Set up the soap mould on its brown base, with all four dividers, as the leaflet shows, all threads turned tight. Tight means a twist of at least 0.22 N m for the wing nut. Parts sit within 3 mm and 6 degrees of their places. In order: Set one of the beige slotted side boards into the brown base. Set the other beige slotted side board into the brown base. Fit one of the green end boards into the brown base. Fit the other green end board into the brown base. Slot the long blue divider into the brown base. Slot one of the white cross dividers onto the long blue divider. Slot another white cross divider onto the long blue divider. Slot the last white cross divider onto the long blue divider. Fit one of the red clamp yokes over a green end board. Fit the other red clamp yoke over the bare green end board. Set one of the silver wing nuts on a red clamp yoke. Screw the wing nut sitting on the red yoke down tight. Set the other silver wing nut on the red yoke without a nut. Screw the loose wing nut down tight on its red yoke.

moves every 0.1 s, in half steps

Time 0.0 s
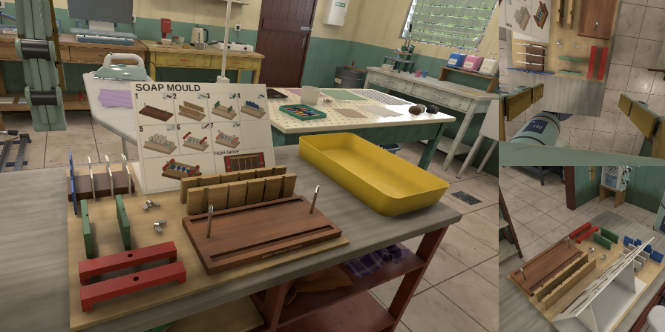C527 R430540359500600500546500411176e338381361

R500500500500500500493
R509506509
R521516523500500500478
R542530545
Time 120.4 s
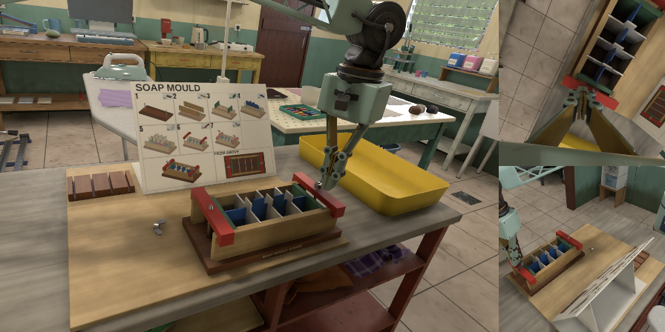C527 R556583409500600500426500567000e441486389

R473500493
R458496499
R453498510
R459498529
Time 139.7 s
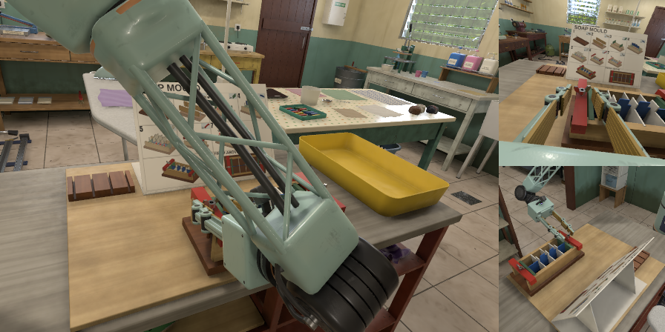C527 R492588377456534583588501547054e439485327

hold
hold
R500486500
R500464500
R500438500500500500483
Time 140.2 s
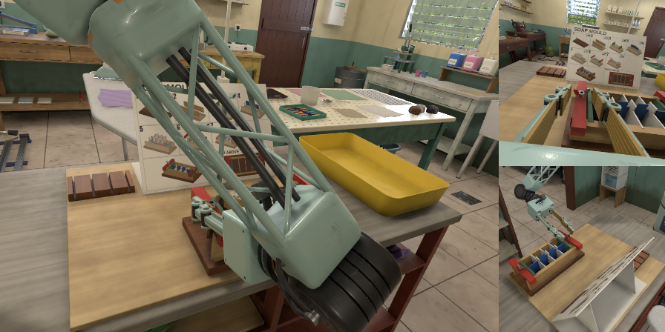C527 R492586377456534583589501547054e438483327

R498420502
R497426504484504504481
R499454504459510513500
R499478504440518520493
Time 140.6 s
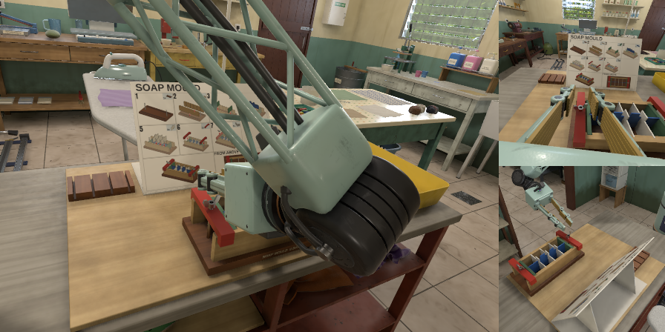C527 R491572377458540581590507543036e432467331

R501490504434522519500
R498490500433524515500
R500492502435526510500
R498494502437530508496
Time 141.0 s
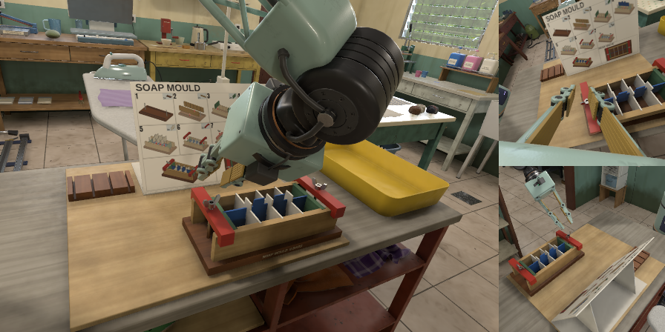C527 R491569378463568564592535517035e423447342

R499494504438532504500
R499496504441532500497
R499498504445532495500
R497500506448534491500
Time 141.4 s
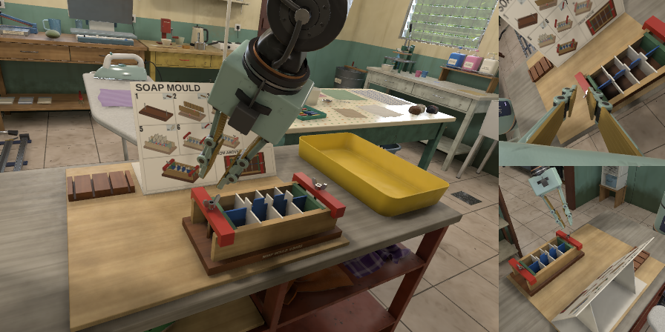C527 R490569379474590536590536474027e412431354

R497500506454534488500
R499502506458534485495
R499506504461534483500
R497508506467534482500
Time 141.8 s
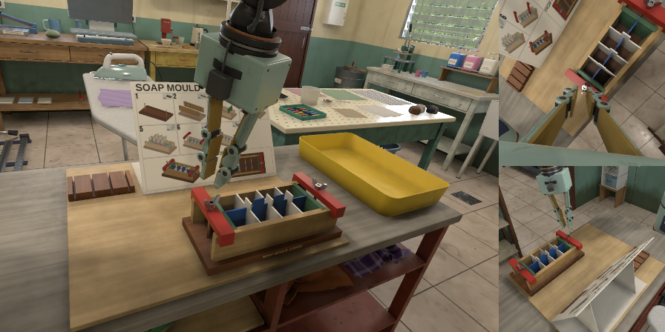C527 R490569380489598513581517443022e402420366

R497514506473532481500
R499526506480522484500
R497542506489510491500
R498540502496502497497
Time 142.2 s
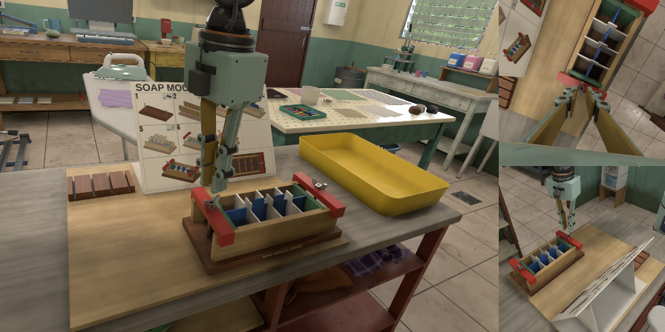C527 R489575381500600501571500429022e398416372

R500522500
hold
hold
hold
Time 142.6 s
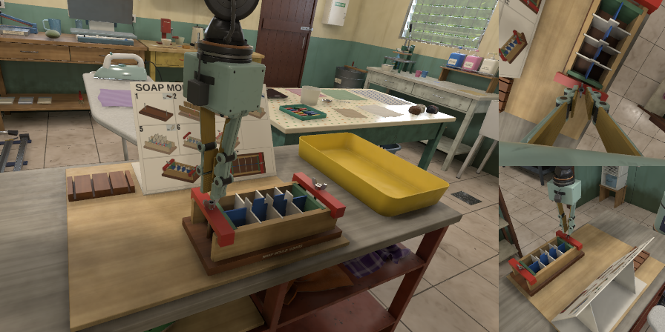C527 R489578381500600500571500429019e399417373

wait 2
R500510500
R500520500
R500524500
R500518500500500500481
